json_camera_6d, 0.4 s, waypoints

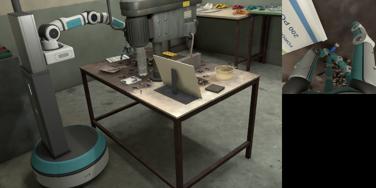R -93 -344 2396, 9 90 42, 65 27 -71, 7, tips 0 -11 146, 89 -29 145, 7 9 146, -6 9 146, -89 -29 145. Base. Camera 728, -9 -90 -42
{"arm": {"position": [-0.093, -0.344, 2.396], "rotation": [0.757, -0.338, 0.559, 0.647, 0.270, -0.713], "gripper": 0.007, "thumb": [0.000, -0.011, 0.146], "index": [0.089, -0.029, 0.145], "middle": [0.007, 0.009, 0.146], "ring": [-0.006, 0.009, 0.146], "little": [-0.089, -0.029, 0.145]}, "base": [0.000, 0.000, 0.000]}

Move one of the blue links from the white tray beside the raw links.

{"arm": {"position": [-0.091, -0.327, 2.402], "rotation": [0.766, -0.333, 0.550, 0.637, 0.274, -0.720], "gripper": 0.000, "thumb": [0.000, -0.002, 0.140], "index": [0.089, -0.029, 0.145], "middle": [0.003, 0.002, 0.141], "ring": [-0.001, 0.002, 0.141], "little": [-0.089, -0.029, 0.145]}, "base": [0.000, 0.000, 0.000]}
